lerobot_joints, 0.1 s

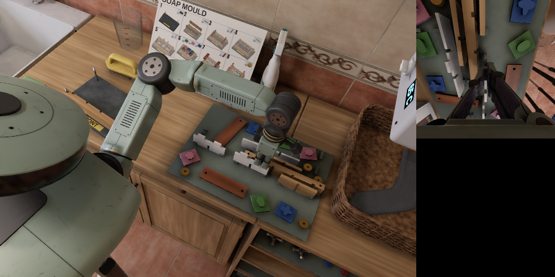R joints -18 112 78 102 66 96 -4, 601 -283 91, 0 0 -100, -99 -12 0, 5. Torso joints 602. Base. Camera 71 -371 911, 50 27 -82, 56 -82 7
{"j1.pos": -18.4, "j2.pos": 112.3, "j3.pos": 78.3, "j4.pos": 101.7, "j5.pos": 65.6, "j6.pos": 96.1, "j7.pos": -3.9, "grip.pos": 4, "t1.pos": 602.4, "forward.pos": 0.0, "left.pos": 0.0, "turn_left.pos": 0.0}

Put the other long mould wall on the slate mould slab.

{"j1.pos": -18.4, "j2.pos": 112.6, "j3.pos": 77.9, "j4.pos": 104.0, "j5.pos": 65.0, "j6.pos": 95.5, "j7.pos": -6.1, "grip.pos": 0, "t1.pos": 602.3, "forward.pos": 0.0, "left.pos": 0.0, "turn_left.pos": 0.0}
